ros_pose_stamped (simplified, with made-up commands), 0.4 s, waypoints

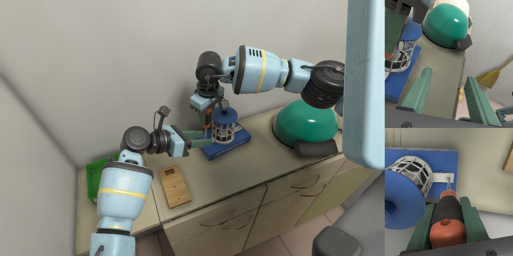R 612 -4 193, 9 -2 -100, -16 99 -3, 31. L 523 76 219, -19 -91 -36, -97 10 24, 44. Base. Camera 176 323 690, 61 -37 -71, -57 -82 -6
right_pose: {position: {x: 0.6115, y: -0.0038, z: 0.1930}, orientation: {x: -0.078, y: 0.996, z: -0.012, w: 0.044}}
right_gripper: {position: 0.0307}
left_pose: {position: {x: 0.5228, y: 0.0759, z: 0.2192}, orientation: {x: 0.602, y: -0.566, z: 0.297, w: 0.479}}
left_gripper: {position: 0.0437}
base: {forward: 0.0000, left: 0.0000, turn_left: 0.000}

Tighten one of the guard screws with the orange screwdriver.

right_pose: {position: {x: 0.6114, y: -0.0041, z: 0.1886}, orientation: {x: -0.016, y: 0.999, z: -0.010, w: 0.044}}
right_gripper: {position: 0.0005}
left_pose: {position: {x: 0.5227, y: 0.0758, z: 0.2189}, orientation: {x: 0.602, y: -0.566, z: 0.297, w: 0.479}}
